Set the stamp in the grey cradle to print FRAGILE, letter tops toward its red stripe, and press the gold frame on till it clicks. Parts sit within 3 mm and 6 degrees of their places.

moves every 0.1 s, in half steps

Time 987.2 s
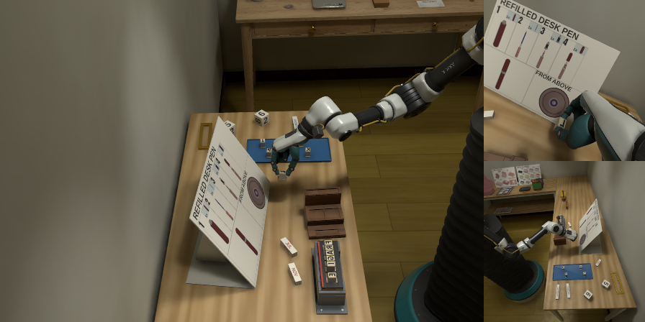C541 R511777558491596474401493511006t515533624i516564625m506545563r490543556l478542551e612746606

R496484380
R498482378500498500500
R501482378501498499500
R504482381
R508482380503498500500
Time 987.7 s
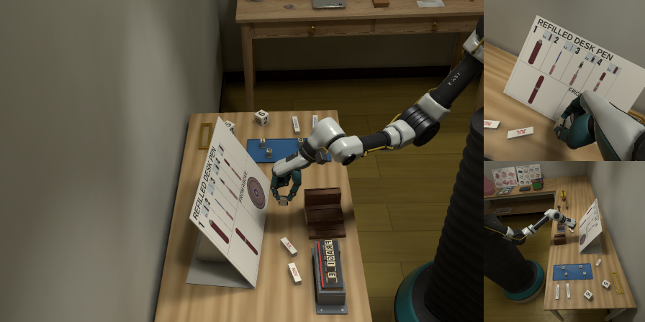C541 R510773528492597475401494509006t515533624i516564625m506545562r490543555l478542551e610747574

R513482380503496500500
R519482380503496497500
R526484385503498497500
R535488385503498497500
R548494391504496499500
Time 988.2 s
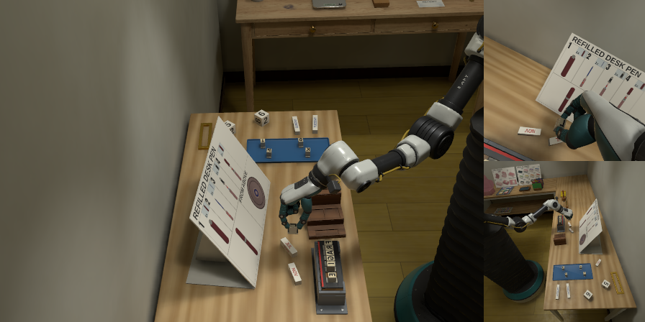C541 R516770498495597478400496506006t515534624i516564625m506545562r490543555l478542551e612739549

R562498397503496497500
R569502410504498496500
R572506424504498496500
R565510438504498496500
R558514451503498497500
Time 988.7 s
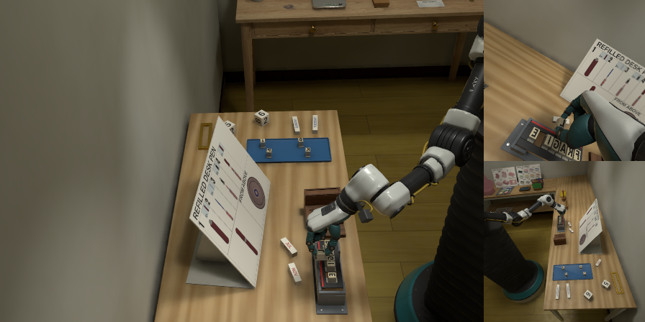C541 R532772478498598481400499503006t515533624i516564625m506545562r490543555l478542551e621735535

R545512463503498497500
R533508474503498497500
R520504486
R510500493
hold
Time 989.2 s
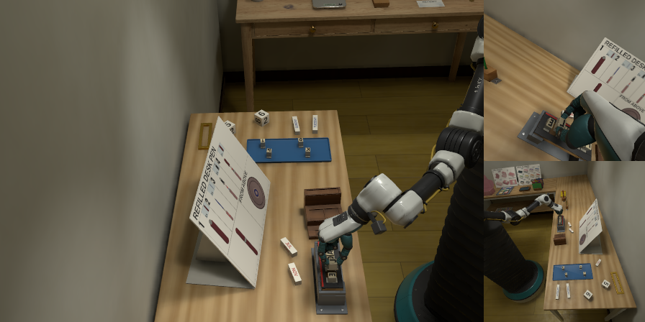C541 R538775473500599483400500502006t515533624i516564625m506545562r490543555l478542551e625734532

hold
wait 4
R503496503t502510497
hold
hold
hold
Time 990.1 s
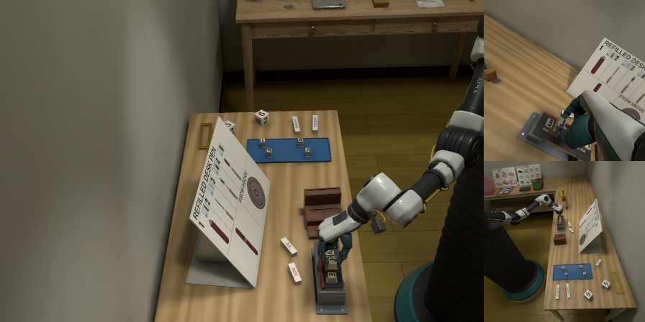C541 R538775474500599483400500502006t516534624i516564625m506545562r490543555l478542551e625735532

hold
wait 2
R503502497501500501500
R503508497503500503500
R504518499
R503522500
